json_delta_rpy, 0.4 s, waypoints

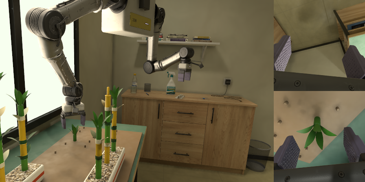R -9 -396 100, 0 0 -100, -32 -95 0, 80. L 273 263 309, 0 0 -100, 0 -100 0, 94. Base. Camera 758 -923 441, -58 79 -18, 80 60 4

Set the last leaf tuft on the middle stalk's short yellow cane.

{"right": {"position": {"x": 1.7, "y": 0.3, "z": -31.6}, "rotation": {"roll": 0.0, "pitch": 0.3, "yaw": 0.0}, "grip": 0.43}, "left": {"position": {"x": -0.2, "y": 0.1, "z": -0.2}}}
